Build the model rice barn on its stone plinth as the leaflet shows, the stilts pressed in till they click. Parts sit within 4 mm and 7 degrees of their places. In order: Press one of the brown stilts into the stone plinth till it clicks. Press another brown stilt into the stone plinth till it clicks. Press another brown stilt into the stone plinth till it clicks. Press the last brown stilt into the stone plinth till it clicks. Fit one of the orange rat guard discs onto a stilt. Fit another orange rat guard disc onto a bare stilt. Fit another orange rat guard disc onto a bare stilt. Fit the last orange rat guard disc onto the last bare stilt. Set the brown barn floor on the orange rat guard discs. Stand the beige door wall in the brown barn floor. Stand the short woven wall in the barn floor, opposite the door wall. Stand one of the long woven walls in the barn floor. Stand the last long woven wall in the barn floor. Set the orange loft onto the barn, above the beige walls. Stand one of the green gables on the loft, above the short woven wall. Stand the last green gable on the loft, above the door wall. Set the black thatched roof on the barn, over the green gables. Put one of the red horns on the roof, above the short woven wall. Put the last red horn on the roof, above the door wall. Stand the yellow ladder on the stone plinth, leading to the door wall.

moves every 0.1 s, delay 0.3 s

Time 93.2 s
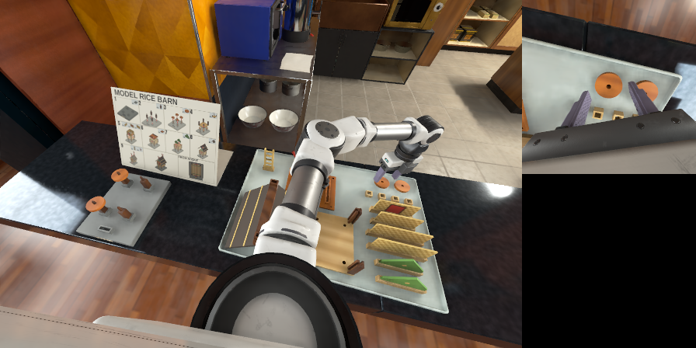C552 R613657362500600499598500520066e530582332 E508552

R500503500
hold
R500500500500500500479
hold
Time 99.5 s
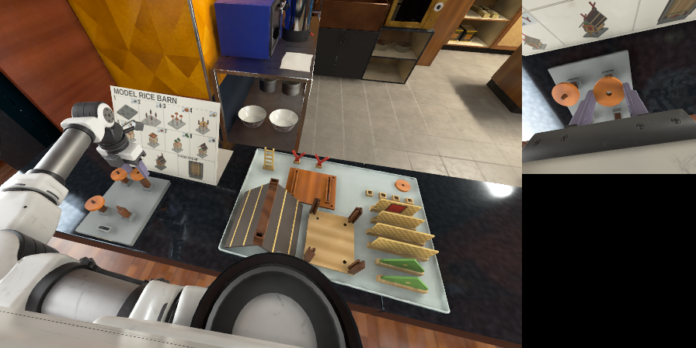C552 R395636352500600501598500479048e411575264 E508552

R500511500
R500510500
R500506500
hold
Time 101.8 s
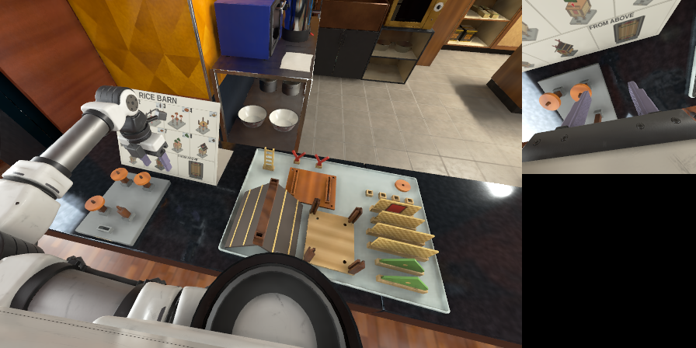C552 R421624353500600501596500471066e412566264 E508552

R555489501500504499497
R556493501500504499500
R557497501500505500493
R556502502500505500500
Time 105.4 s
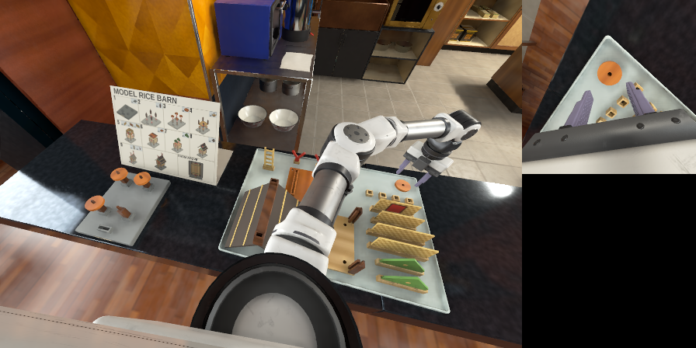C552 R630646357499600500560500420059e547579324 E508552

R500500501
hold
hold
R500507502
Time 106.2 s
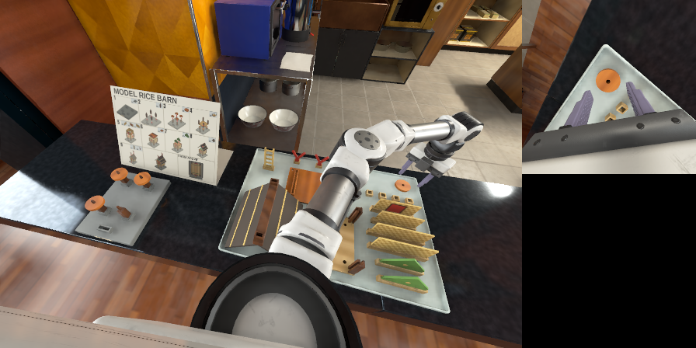C552 R630649358500600500560500420059e548580323 E508552

R500516500
R500514500
R500511500
R500506500
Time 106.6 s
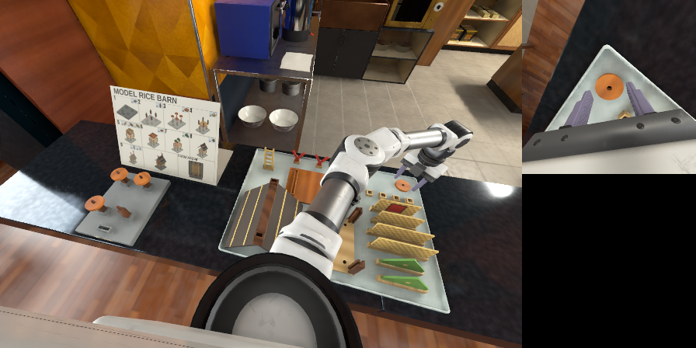C552 R630656358500600500560500420059e549584323 E508552

hold
hold
R500500500501500500486
hold
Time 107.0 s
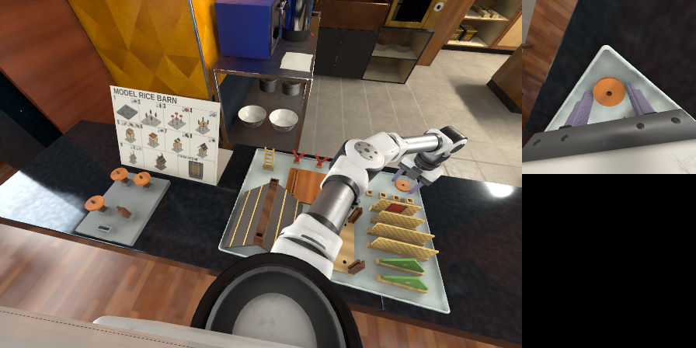C552 R630660358500600500560500420059e549586322 E508552

hold
hold
hold
hold
R498488500
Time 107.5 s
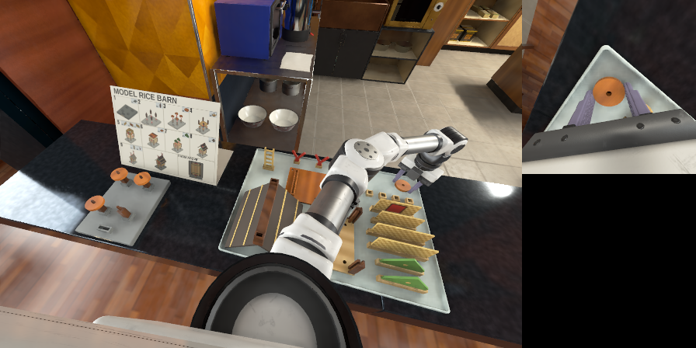C552 R630659358500600500560500420051e549586322 E508552

R494476499
R483469498499499499500
R470469496499497500500
R458473495499496500500
R450478493499496500500
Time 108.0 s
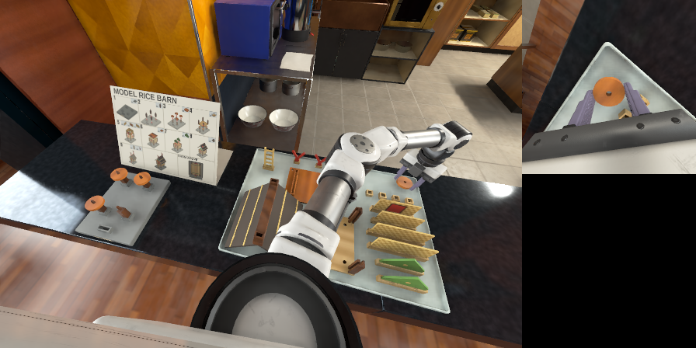C552 R627651357500600501560500420051e543581326 E508552

R447480492499496500500e440487517
R447480492499495501500e444490512
R447481493499495501500e444488507
R446481493499495501500e445485503
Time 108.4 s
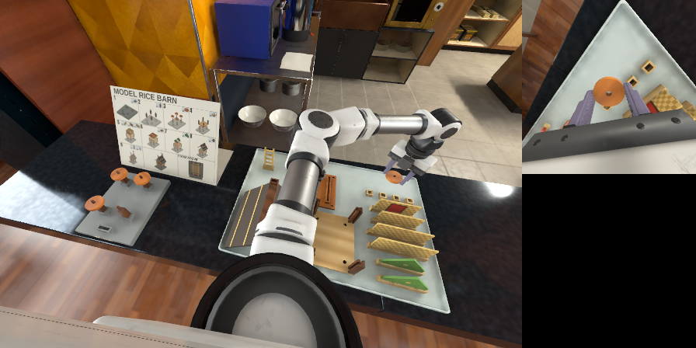C552 R607640355501600501565500424051e519573335 E508552

R446482492499495501500e447489500
R447479493499495500500e446485496
R446481492499496500500e448488493
R446481492499496501500
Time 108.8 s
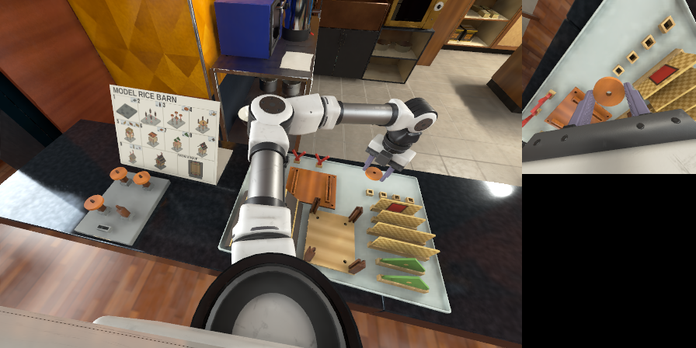C552 R585632351500600501570500429051e496568337 E508552

R446481493499495501500
R446482493500495500500
R446484493500495500500
R445486492499496500500
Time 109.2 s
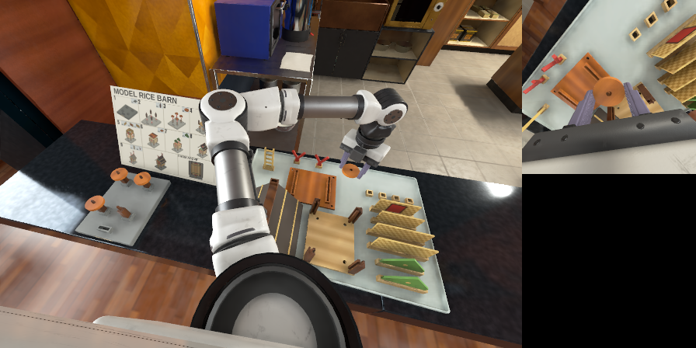C552 R562624348500600500575500433051e473563332 E508552

R444492493499496501500
R444497493499495501500
R444499493500495500500
R443500492500495500500e455505461
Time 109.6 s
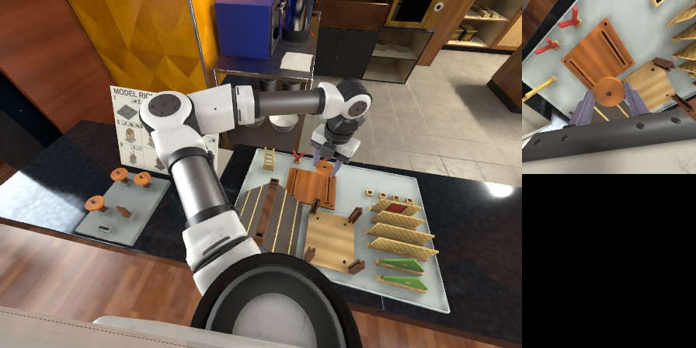C552 R538619345500600500579500438051e451559321 E508552

R443500492500495500500
R444500492500495501500
R444500492499495501500
R443500493499495500500
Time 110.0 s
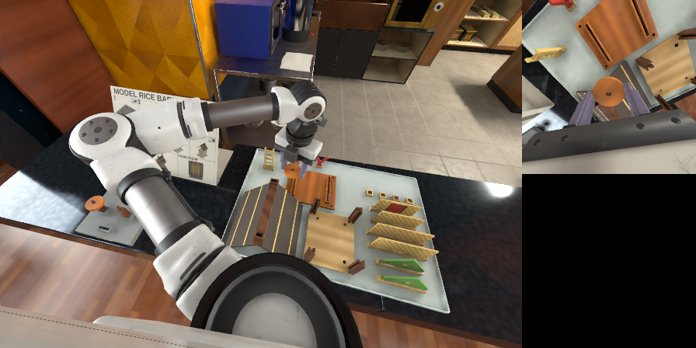C552 R514619341501600501583500445051e432561304 E508552

R443500493500496500500
R443500492500496501500
R444500492500495501500e481508452
R444501492500495500500
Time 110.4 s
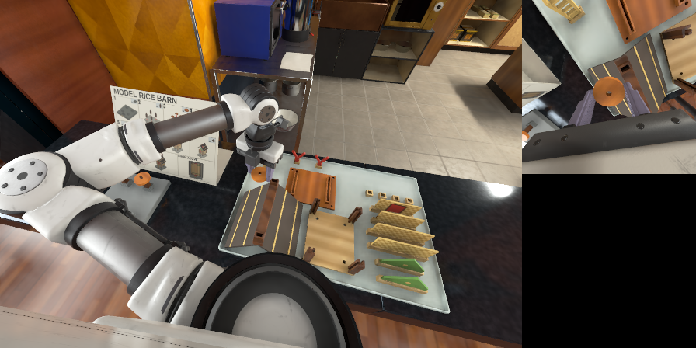C552 R490619338501600500587499450051e418563283 E508552

R444502492500495500500
R443503492500495501500
R444504493500495501500
R444505493499495500500
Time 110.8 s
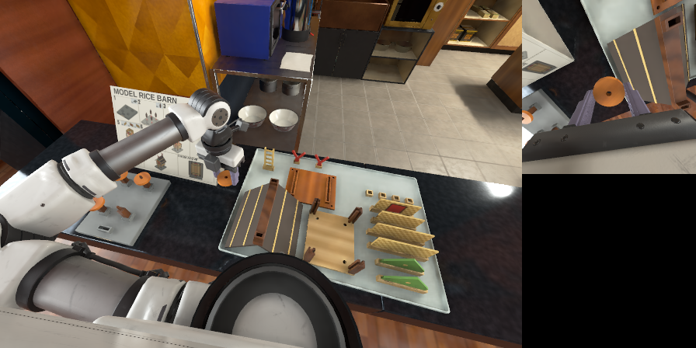C552 R466619334501600501590500457051e411566262 E508552

R444506492499495500500
R444506492500495501500
R444506492500496501500
R444506492500496501500
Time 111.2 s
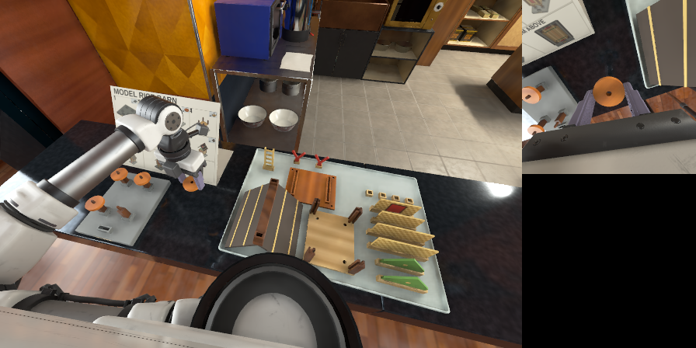C552 R442621331501600500593499464051e410568247 E508552

R444506492500495500500e501507484
R444507492500495500500e501507486
R444507492500495501500e500507491
R445507492500495501500
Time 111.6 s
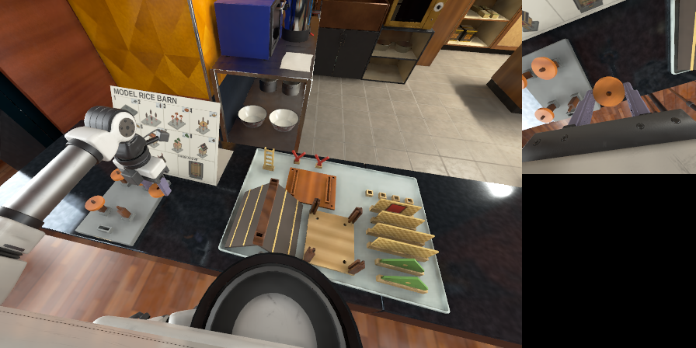C552 R418623328501600500595499470051e410570238 E508552

R452510493500496501500
R461514494500497501500
R476517497
R488519499
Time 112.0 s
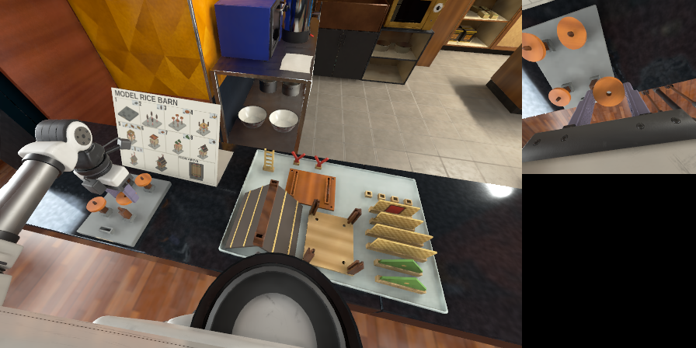C552 R395629324501600500597499477051e410575236 E508552

R496513500
hold
R501500500500499500500
hold
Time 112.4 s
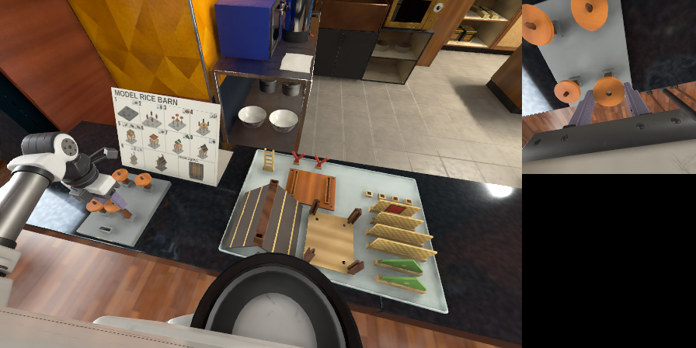C552 R388635323500600500598500478051e410578236 E508552

hold
R500504501501500500500
R500507501501500501500
R500509500
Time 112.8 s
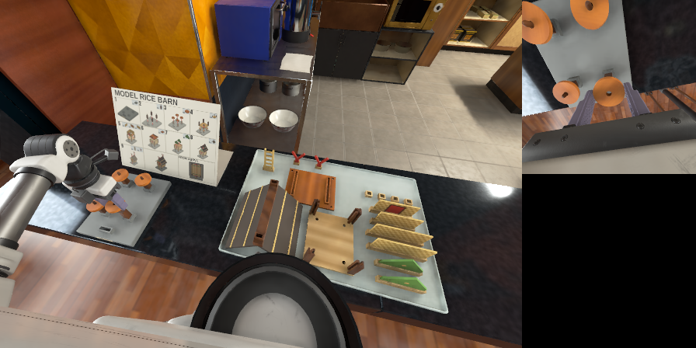C552 R388635323500600500598500479051e410578236 E508552

R500510499
R500511499
R500510500
R500510500
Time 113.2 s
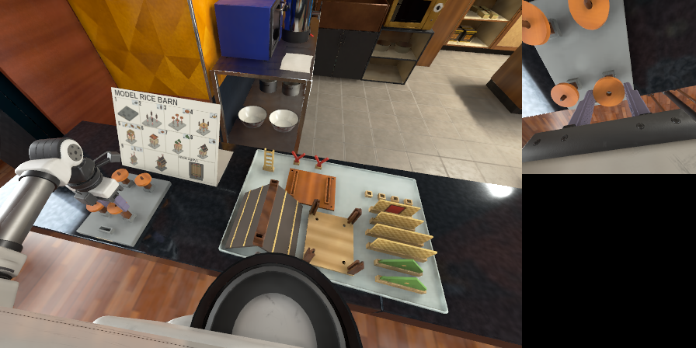C552 R388639323499600501598501479051e410579235 E508552

R500509500
R500506500
hold
hold
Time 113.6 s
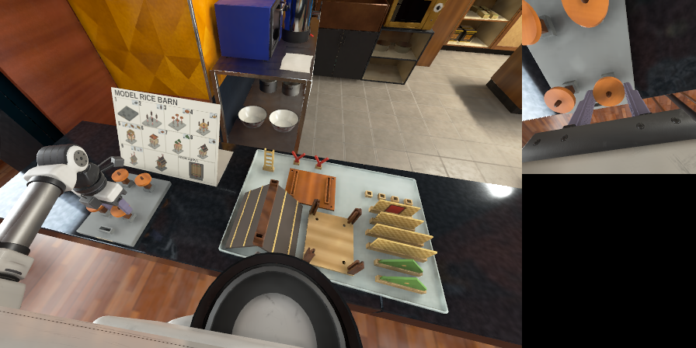C552 R388643323499600501598501479051e410581235 E508552

R500501500500500500515
hold
hold
hold
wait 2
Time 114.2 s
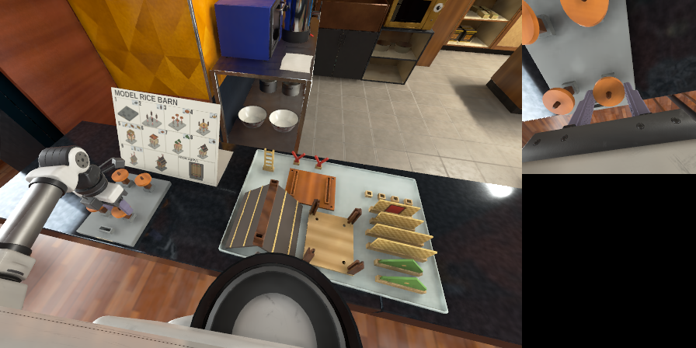C552 R388644323499600501598501479060e410582235 E508552

R501494500
R501484500
R505475500500502500500
R513470501500504500500
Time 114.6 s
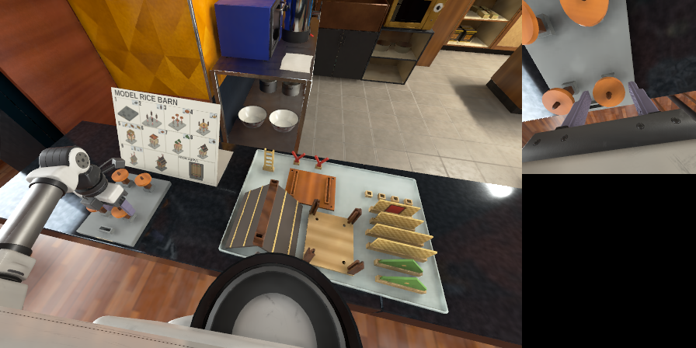C552 R389643323499600501598501479066e410581235 E508552

R527474501500507500500
R540482501500510500500
R549489502500512499500
R553491502500513499500
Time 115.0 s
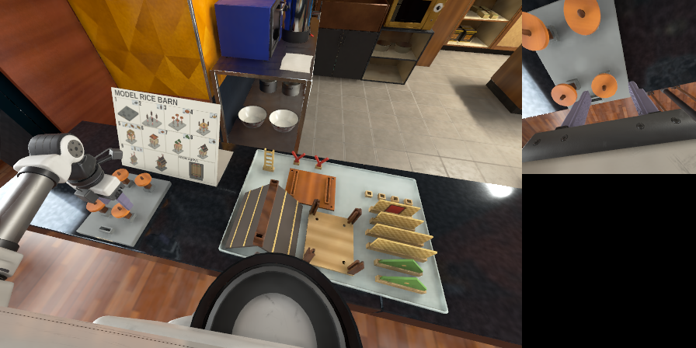C552 R395632323499600501596501473066e410575234 E508552

R555492502500514500491e499500503
R555493501500514500500
R555494501500514499481
R555494501499513499500
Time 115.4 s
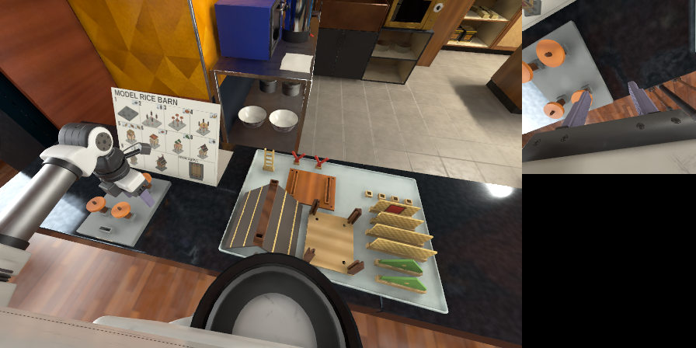C552 R417628324499600502589502455066e410575234 E508552

R555493501499513499490
R555493501500513500500
R555493500500514500500
R555493500500514499500
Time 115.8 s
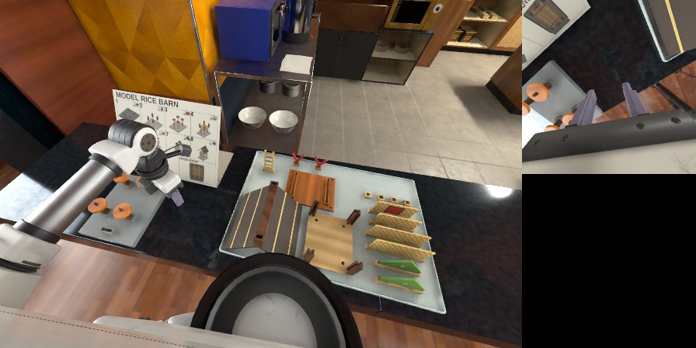C552 R440627324500600501579501438037e410574239 E508552

R555495500500514499500
R556498500499514499500
R556501500499514500500
R556502500500514500500
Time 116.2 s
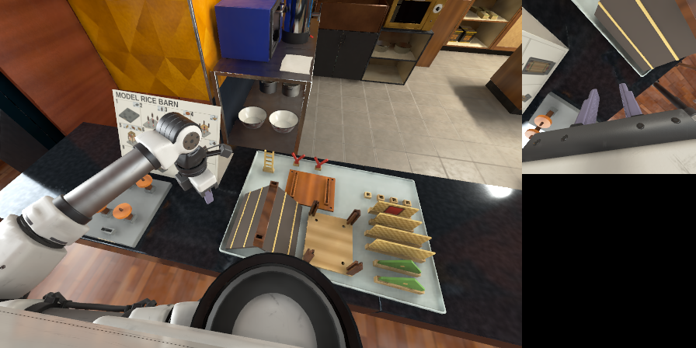C552 R464624324500600501564501423037e410571252 E508552

R555501499500513499500
R555501498500513499500
R556501498500514499500
R556501499500514500500
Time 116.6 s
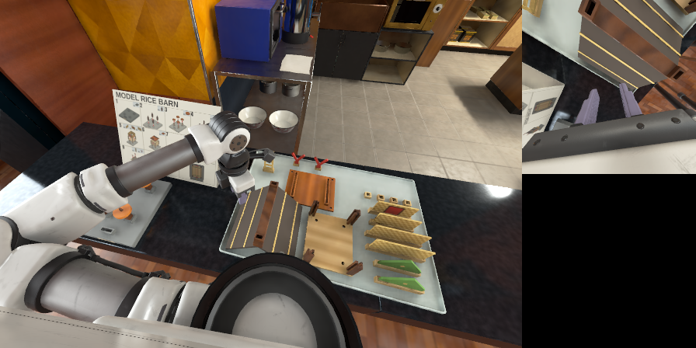C552 R487624324500600501547501412037e414569273 E508552

R555501499500514500500
R555501498500514499500
R555501498500514499500e543503550
R556501498500514500500e547501548
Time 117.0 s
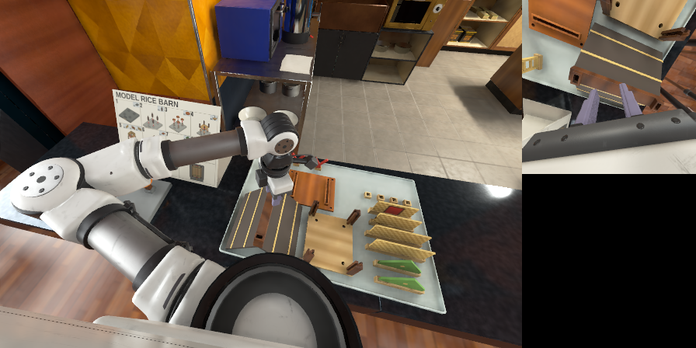C552 R511625324499600501528501404037e425567297 E508552

R555503497500514500500
R553506497500513500500
R552510497500513499500
R552513497500514499500
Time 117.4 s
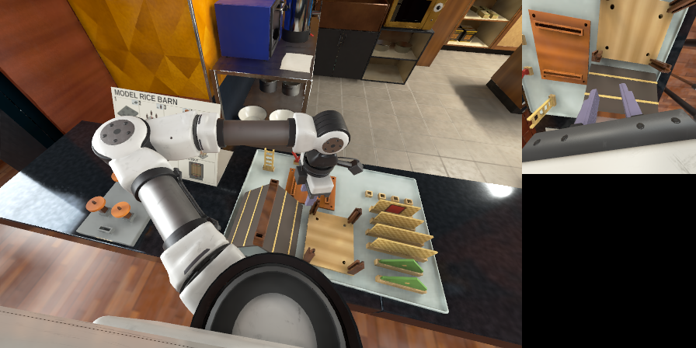C552 R535623323499600500507500400037e445564318 E508552

R551514498500513500500
R549515497500512500500
R541513498500511499500
R530509498500508499500
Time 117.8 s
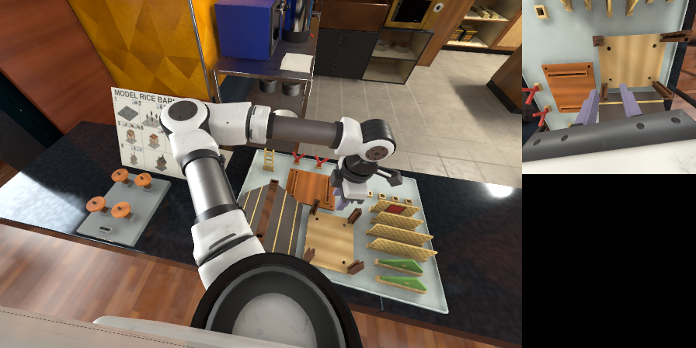C552 R557628322499600500488500401037e468566331 E508552

R518506499500505500500
R508502499
hold
hold
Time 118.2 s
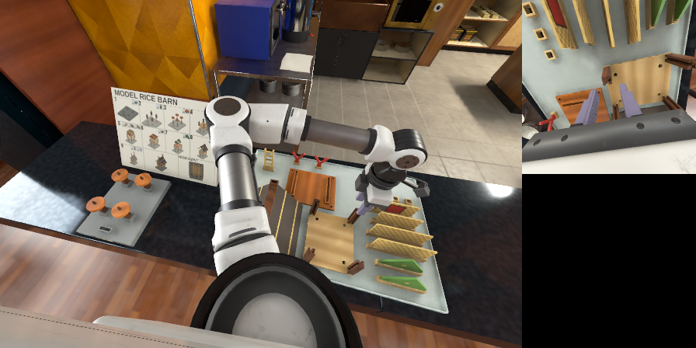C552 R570633321499600500475499403037e482568335 E508552

hold
hold
R500509501
R500518502
R500525501
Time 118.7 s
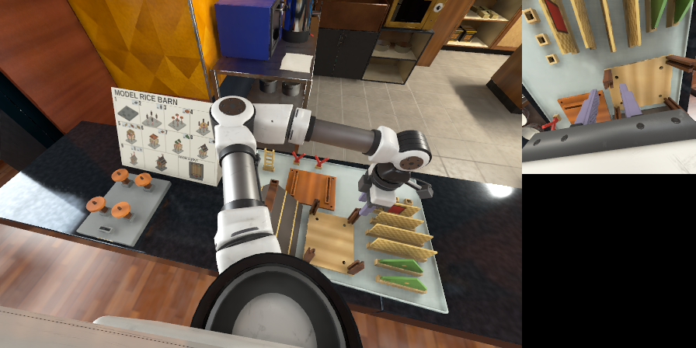C552 R571633321500600500475500403037e483568335 E508552

R500528500e500518501
R500527500
R500522500
R500517500
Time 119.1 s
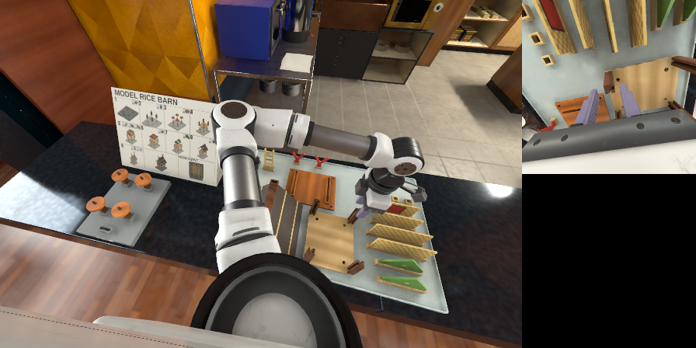C552 R571641321500600500475499403037e483574336 E508552

R500512500
R500506500
R500502500
hold
